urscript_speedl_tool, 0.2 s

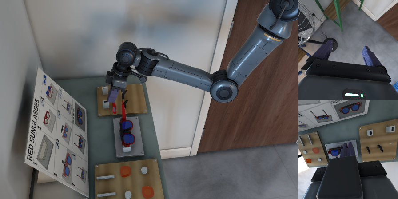R -116 830 818, -30 95 -12, -15 8 99, 4. L 408 795 289, -35 85 39, 78 3 63, 94. Base. Camera 1811, 3 71 70, 100 -4 0

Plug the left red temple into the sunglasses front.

speedl(in_tool([-0.048, -0.227, 0.016, -0.03, 0.00, 0.00]), a=5) # right
rq_move(255) # right
speedl(in_tool([0.000, 0.000, 0.000, 0.00, 0.00, 0.00]), a=5) # left
rq_move(0) # left
set_base([0.000, 0.000, 0.00])
